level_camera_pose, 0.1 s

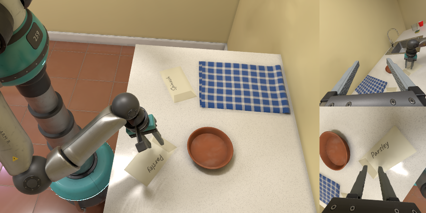R -5 782 393, 32 95 3, -94 32 -10, 31. L -43 435 735, 65 7 -76, -72 40 -57, 80. Camera 829, 1 83 56, 100 -1 0
R499696348532595503406532490031 L489609434565507424428540443080

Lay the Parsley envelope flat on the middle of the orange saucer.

R500695345532595503406532492031
